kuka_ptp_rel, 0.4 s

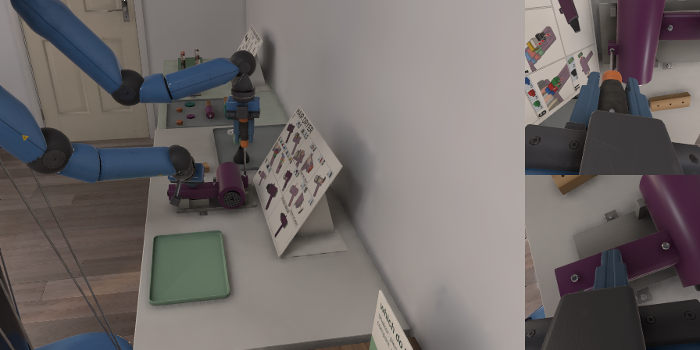R joints -41 27 48 44 -50 -70, 453 272 88, 1 72 -70, 100 -1 0, 0. L joints 14 32 73 0 -105 -105, 604 343 206, 1 -1 -100, -100 2 -1, 30. Torso joints 843. Base. Camera 711 -944 802, -3 87 -49, 100 4 1

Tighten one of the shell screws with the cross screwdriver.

L: PTP_REL {A1 -0.26, A2 0.47, A3 -0.82, A4 -0.62, A5 -0.14, A6 -48.86}
L: GRIP(0.0)
